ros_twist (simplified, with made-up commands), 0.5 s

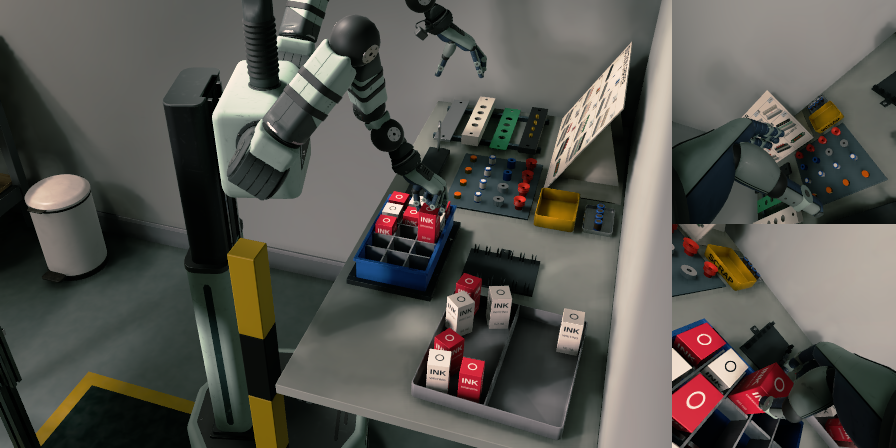R 406 -36 138, 0 -1 -100, 96 -28 0, 22, tips 14 16 104, 13 63 105, 6 38 52, -8 36 47. L 469 228 344, 0 0 -100, -100 0 0, 81, tips 13 10 103, 18 -89 104, 3 -89 105, -11 -90 102. Base. Camera 359 -1401 1076, -10 81 -58, 99 10 -3

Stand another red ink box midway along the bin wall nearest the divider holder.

right_twist: {linear: {x: 0.003, y: 0.001, z: -0.078}, angular: {x: 0.02, y: 0.00, z: 0.00}}
right_gripper: {position: 0.007}
right_thumb: {thumb_x: 0.000, thumb_y: 0.002, thumb_z: 0.000}
right_index: {index_x: 0.000, index_y: 0.000, index_z: 0.000}
right_middle: {middle_x: 0.000, middle_y: 0.000, middle_z: 0.000}
right_ring: {ring_x: 0.000, ring_y: 0.000, ring_z: 0.000}
left_twist: {linear: {x: 0.000, y: 0.000, z: 0.000}, angular: {x: 0.00, y: 0.00, z: 0.00}}
left_gripper: {position: 0.081}
left_thumb: {thumb_x: 0.000, thumb_y: 0.000, thumb_z: 0.000}
left_index: {index_x: 0.000, index_y: 0.000, index_z: 0.000}
left_middle: {middle_x: 0.000, middle_y: 0.000, middle_z: 0.000}
left_ring: {ring_x: 0.000, ring_y: 0.000, ring_z: 0.000}
cmd_vel: {linear: {x: 0.000, y: 0.000}, angular: {z: 0.000}}
